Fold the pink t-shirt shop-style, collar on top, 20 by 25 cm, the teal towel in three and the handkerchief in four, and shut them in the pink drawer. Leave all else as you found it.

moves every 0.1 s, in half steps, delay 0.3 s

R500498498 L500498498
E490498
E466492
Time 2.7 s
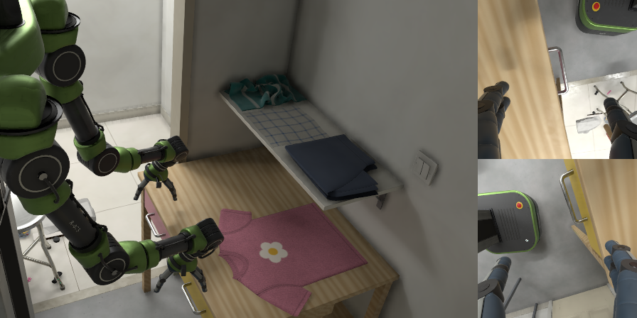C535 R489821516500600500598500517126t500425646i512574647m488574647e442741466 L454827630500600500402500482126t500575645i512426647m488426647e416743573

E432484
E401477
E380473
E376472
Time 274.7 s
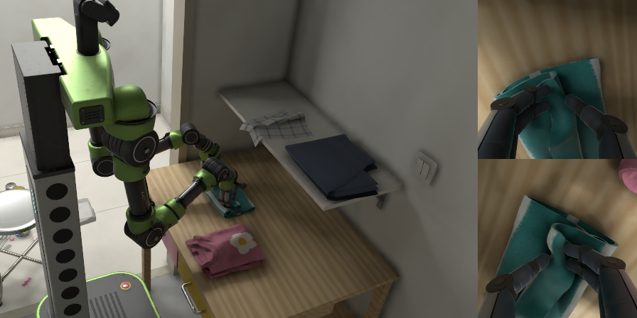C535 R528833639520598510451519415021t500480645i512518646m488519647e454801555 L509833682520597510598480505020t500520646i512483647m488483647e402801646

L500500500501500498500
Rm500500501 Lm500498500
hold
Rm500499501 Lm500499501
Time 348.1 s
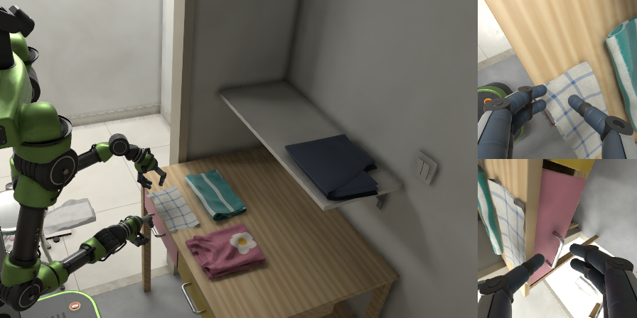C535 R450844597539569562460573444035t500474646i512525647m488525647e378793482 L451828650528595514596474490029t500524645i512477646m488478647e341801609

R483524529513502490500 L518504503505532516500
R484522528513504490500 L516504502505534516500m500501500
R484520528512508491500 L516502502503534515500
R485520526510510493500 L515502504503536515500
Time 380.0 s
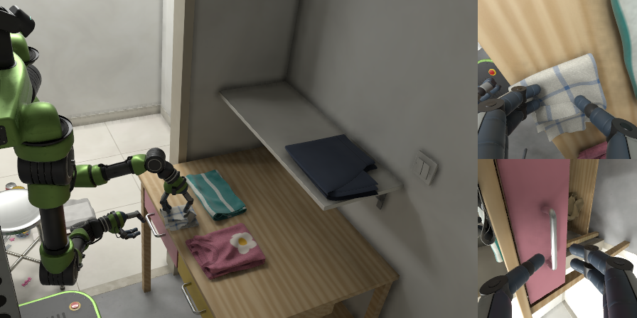C535 R439857618567556549455583468035t500474646i512525647m488525647e398801509 L476835621507600499599493492046t500532645i512469647m488469647e370798614

L507500478500506500500
L509498479500506500500
L509498479500506500500
L509498479500506500500
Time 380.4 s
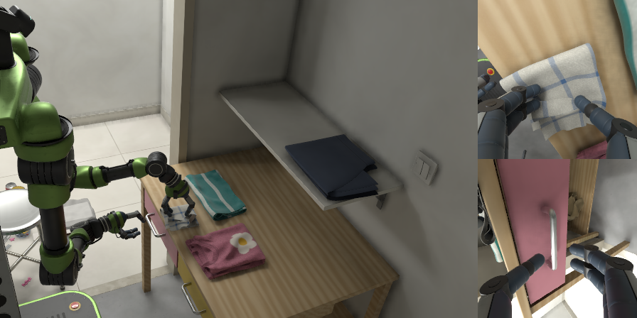C535 R439857618567556549455583468035t500474646i512525647m488525647e398801509 L478836618507600500599493491046t500532645i512469647m488469647e371798614

L509498479500506500500
L507498480500506500500
L506500482500506500500
L506500482500506500500
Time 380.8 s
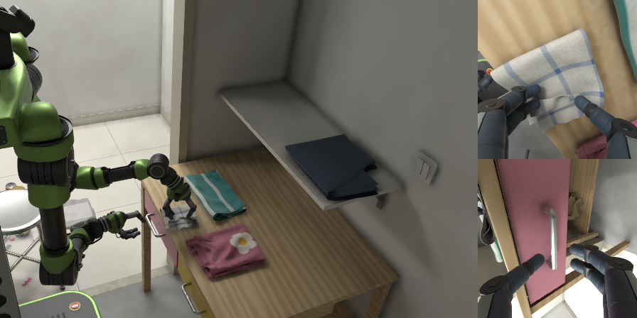C535 R439857618567556549455583468035t500474646i512525647m488525647e398801509 L479835614507600500599493487046t500532645i512469647m488469647e373798613

L505498484
L504498485501504498500
L503498490
hold
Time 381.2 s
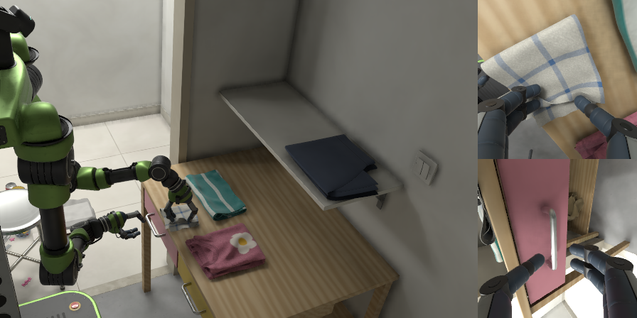C535 R439857618567556549455583468035t500474646i512525647m488525647e398801509 L481836611507600499598493483046t500532645i512469647m488469647e375797612

hold
hold
L501498496498502499500
L502498491498504496500
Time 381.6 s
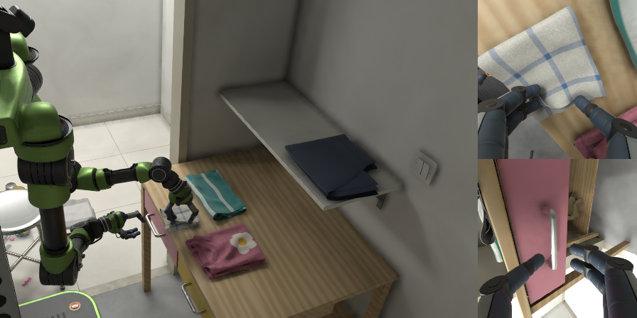C535 R439857618567556549455583468035t500474646i512525647m488525647e398801509 L482836609507600500598493482046t500532645i512469647m488469647e375797612

L503498487499506494500
L501496486499506494500
L502496484498506493500
L503496482498506493500
L503498482498508493500
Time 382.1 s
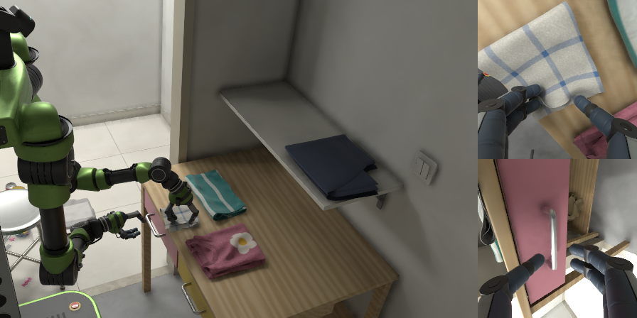C535 R439857618567556549455583468035t500474646i512525647m488525647e398801508 L482835608509600499598491480046t500532645i512469647m488469647e375797612

L505496481498508493500
L503496480496508492500
L505496481497508490500
L505494481497508490500
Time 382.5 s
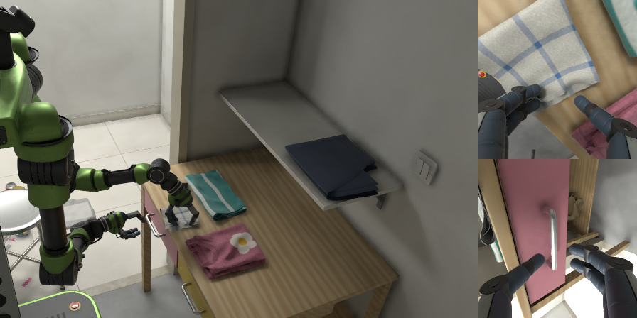C535 R439857618567556549455583468035t500474646i512525647m488525647e398801508 L483835605513599497596487476046t500532645i512469647m488469647e374797611

L506492479497510490500
L505484481499510489500
L503480482499510489500
L500476490499504492500
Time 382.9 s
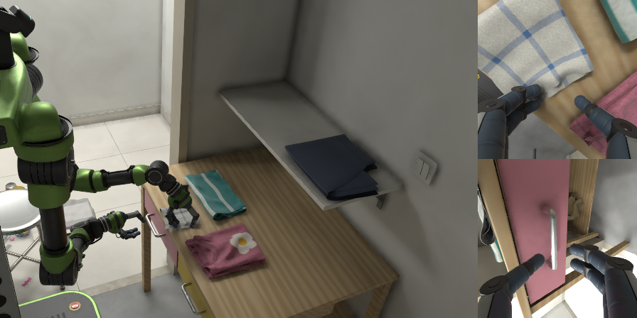C535 R439857618567556549455583468035t500474646i512525647m488525647e398801509 L484834601518598495594481472046t500532645i512469647m488469647e373798611

L498474496500500493500
L493474502502496494500
L491474506502496494500
L488472506501496496500
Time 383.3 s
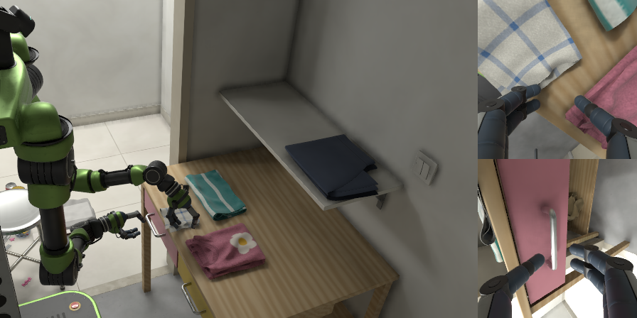C535 R439857618567556549455583468035t500474646i512525647m488525647e398801509 L485831598524597493591475467046t500532645i512469647m488469647e371798611

L488472509501496496500
L486474512502496497500
L486478512502496497500
L490484507
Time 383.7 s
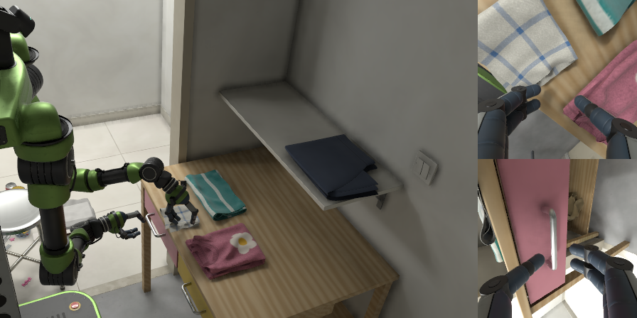C535 R439857618567556549455583468035t500474646i512525647m488525647e398801509 L484827599527596494591472469046t500532645i512469647m488469647e369799611

L495492504
hold
hold
hold
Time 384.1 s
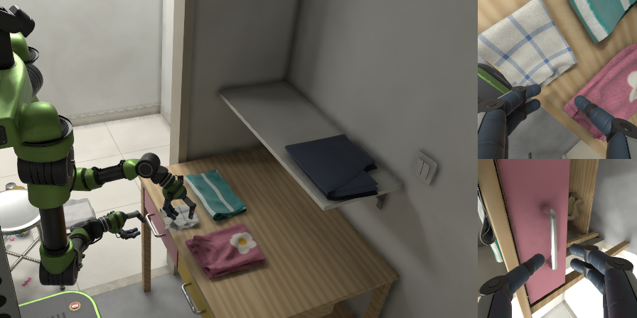C535 R439857618567556549455583468035t500474646i512525647m488525647e398801509 L482823601529596496591471470046t500532645i512469647m488469647e367799611

R502500501 L498496506499498502500
R506502505t500501500i500499500 L496494512
R510504507500502500500 L495492519499496502500
R510506507 L494492521498496503500
R510506507 L494492521498494503500
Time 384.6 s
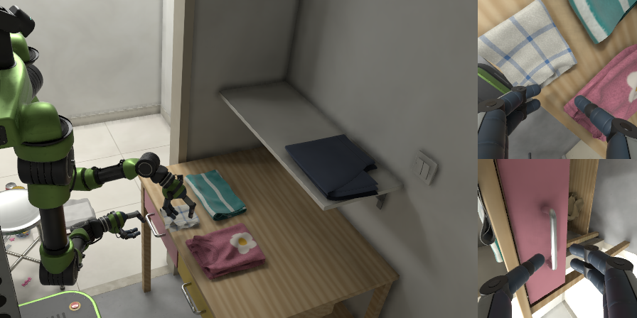C535 R440857618567556549455583468035t500474646i512525647m488525647e398801509 L482822602529596496591471471046t500532645i512469647m488469647e367799611

R511508509t500501500 L495490524498494503500
R511508509i500499500m500499500 L493490525499494504500
R511508509500502500500 L492490527499494504500
R513508510 L494488528499494504500
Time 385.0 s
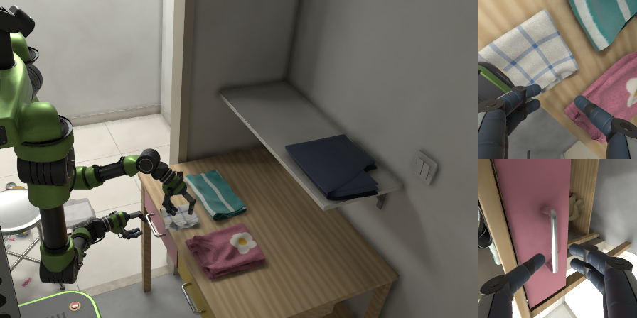C535 R442858619568556548454583468033t500474646i512524646m488525647e398801511 L481821605528596495592472474046t500532645i512469647m488469647e368799612

R511506511t500501500 L494488528499494504500
R513508510m500499500 L494488528498494503500
R513508510500502500500 L492490527496494505500
R513508510i500499500m500499500 L492490527498494506500
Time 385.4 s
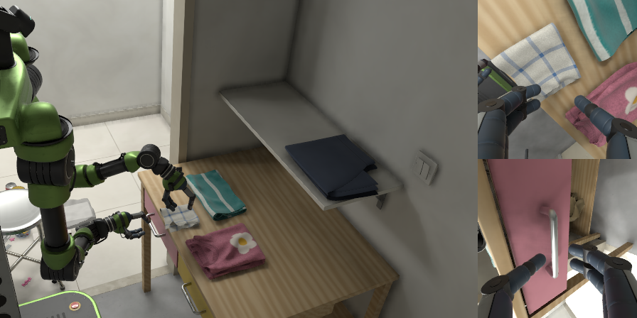C535 R444860621568556548454583469032t500475646i512524646m488524647e398801514 L480819610525597495594474477046t500532645i512469647m488469647e368799613

R513506510m500499500 L492490527499494504500
R514508508 L494490528499494504500
R512508507t500501500 L493490525498494503500
R511506509500502500500m500499500 L495490524498496503500
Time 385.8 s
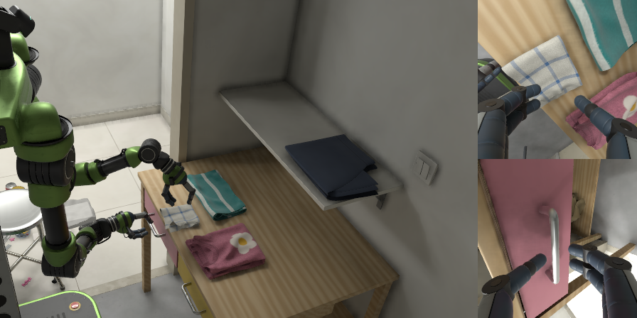C535 R446861623568556547454583469030t500476646i512523646m488524646e398801517 L479818615523597495595477482046t500532645i512469647m488469647e370799614

R510506507 L494490521499496504500
R510504507 L495490519500496503500
R506506505 L495492516500496503500
R505502504
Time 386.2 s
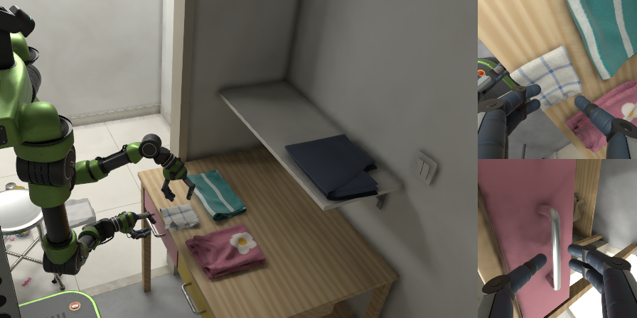C535 R449863625568556547454583469029t500477646i512523646m488523646e398801520 L478816620521598494597479485046t500532645i512469647m488469647e371798615

hold
hold
hold
Rt500504500i500496500m500496500
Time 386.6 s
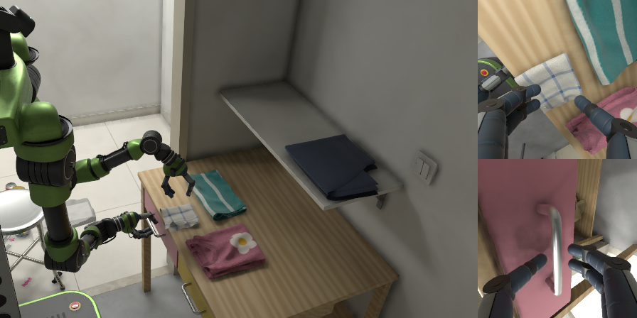C535 R451864626569556546453583469028t500477646i512523646m488522646e399801522 L478815623519598494597480487046t500532645i512469647m488469647e372798616

Rt500505500
Rt500505500i500495500m500495500
Rt500505500i500495500m500495500
Rt500505500i500496500m500496500
Rt500505500i500495500m500495500
Rt500505500i500495500m500495500
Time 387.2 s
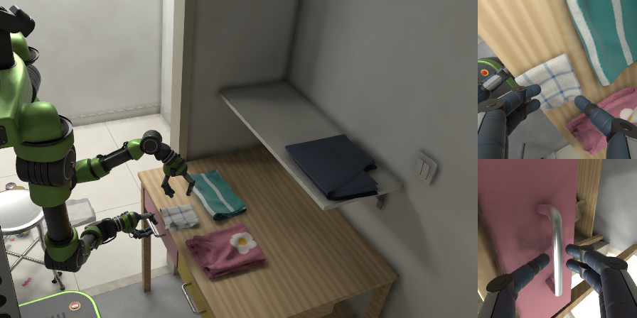C535 R451864626569556546453583469020t500481646i512519646m488519646e399801522 L478815624519598494597481487046t500532645i512469647m488469647e372798616

Rt500505500i500495500m500495500
Rt500501500i500495500m500495500
Ri500495500m500495500
Ri500495500m500495500
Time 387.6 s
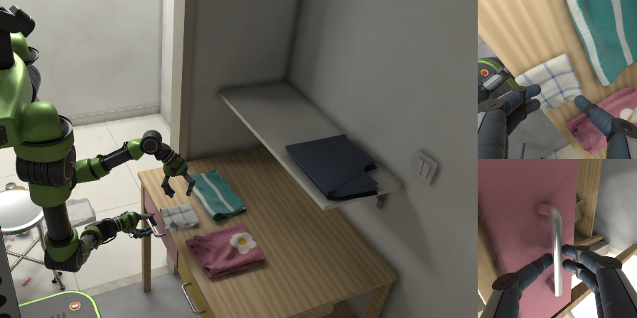C535 R451864626569556546453583469009t500487646i512514646m488513646e399801522 L478815624519598494597481487046t500532645i512469647m488469647e372798616

Ri500495500m500500499
Rt500507497i500497498m500496498
Rt500516493i500491495m500489495
Rt500523488i500485492m500482492
Rt500523487i500483491m500481491 L497498500
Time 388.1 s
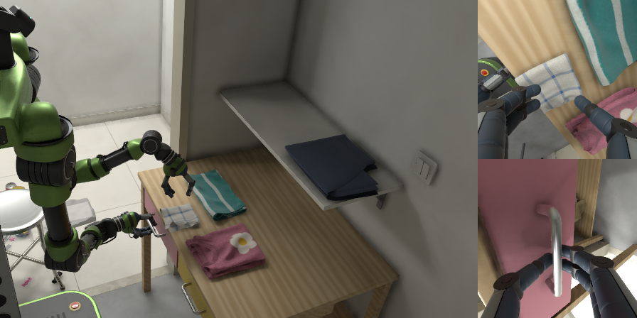C535 R451864626569556546453583469004t500487646i512508647m488509647e399801522 L478815624519598494597481487046t500532645i512469647m488469647e372798616

Rt500518490i500484492m500483491
R494496498m500486493
hold
hold
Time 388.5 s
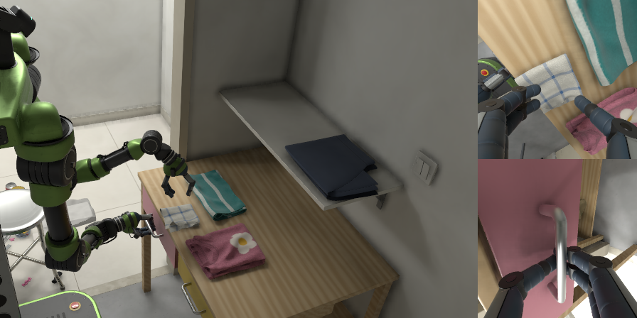C535 R451864626569556546453583469000t500498641i512503644m488504645e399801523 L478815624519598494597481487046t500532645i512469647m488469647e372798616

Rt500515491
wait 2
R489496494
R482496491
R476496489499500502500
R473496487
R471496485
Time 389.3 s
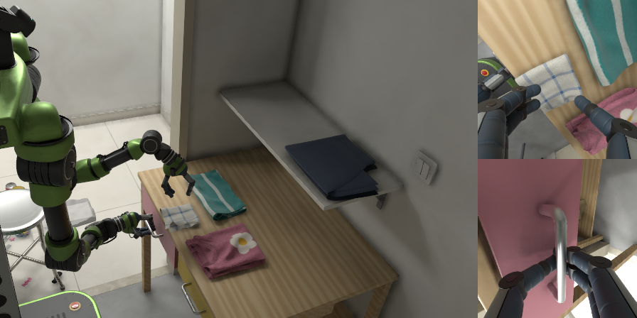C535 R451865626569556546453583469000t500498641i512503644m488503645e399801523 L477815624519598494597481487046t500532645i512469647m488469647e372798616

R471498485
R468498486499500502500
R467498484m500486493
R465498483
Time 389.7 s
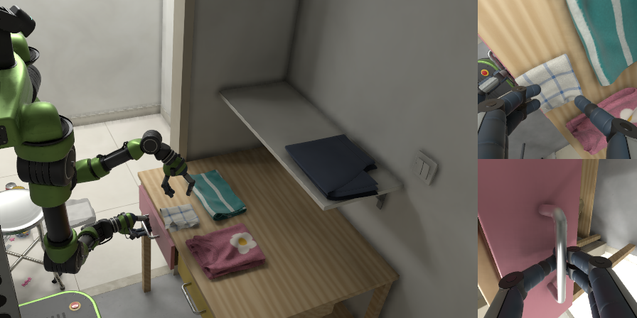C535 R447865624568557546453582469000t500498641i512503644m488503645e398801520 L477815624519598494597481487046t500532645i512469647m488469647e372798616

R465498483499500502500
R463498482t500515492
R462498481498500503500
R462498481
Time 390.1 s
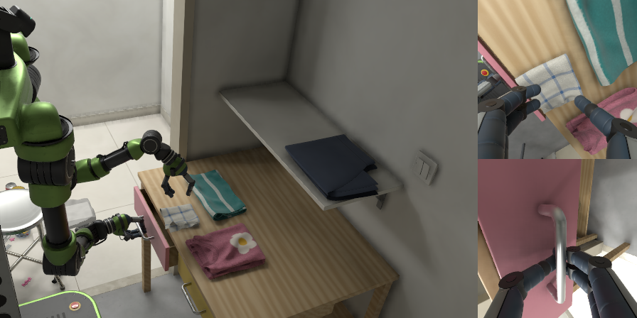C535 R442865622568557546452582468000t500498641i512502644m488503645e398801518 L477815624519598494597481487046t500532645i512469647m488469647e372798616

R462498481498498503500t500515491
R462498481496498505500
R460498480496498505500m500486493
R460498480498500506500
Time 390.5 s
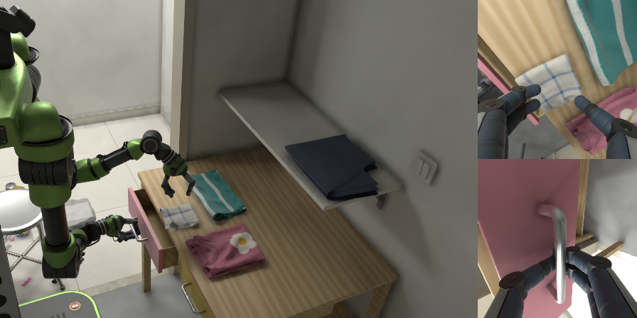C535 R436865619567559545451581468000t500498642i512502644m488503645e398801515 L477815624519598494597481487046t500532645i512469647m488469647e372798616

R460498480498500506500
R460498480496498505500
R460498480495498506500
R459498478
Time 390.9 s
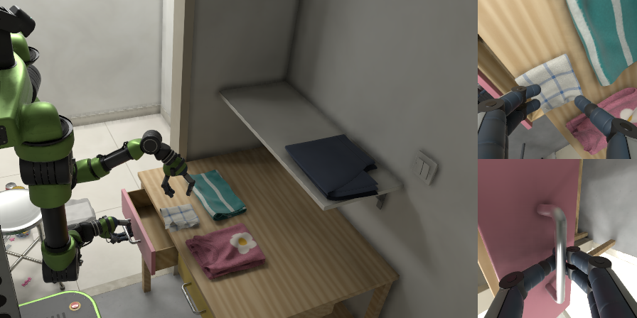C535 R430865616565562544449579466000t500498642i512502644m488502645e399801511 L477815624519598494597481487046t500532645i512469647m488469647e372798616

R460498480496500505500
R461498478496498505500
R461498478495498506500
R461498478
